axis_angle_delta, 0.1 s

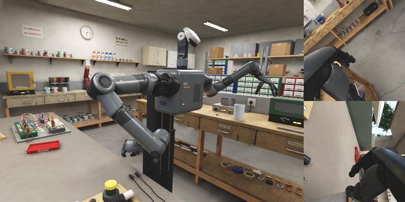R 5 -347 82, -67 23 -70, -52 -82 23, 9, tips 17 29 123, 25 65 125, 6 44 75, -13 40 67. L 334 635 357, 0 0 -100, -100 0 0, 96, tips 17 13 122, 29 -106 123, 6 -107 125, -18 -107 121. Base. Camera 687 -835 503, -72 68 -17, 68 73 2

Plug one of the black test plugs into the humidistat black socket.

right position: -0.2 0.0 0.0; rotation: -0.01 -1.00 0.00 0.1; gripper: 0.9; thumb: 0.0 0.0 0.0; index: 0.0 0.1 0.0; middle: 0.0 0.0 0.0; ring: 0.0 0.0 0.0
left position: -0.2 0.0 0.1; rotation: -0.08 -1.00 0.04 0.1
base: 3.7 0.0 0.0
